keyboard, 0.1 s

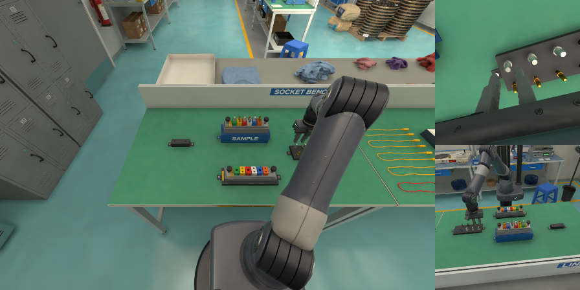R 408 631 530, 0 100 -1, 100 0 0, 25. Base. Head 0 52. Camera 713, 0 78 62, 100 0 0

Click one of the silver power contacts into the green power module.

> f4
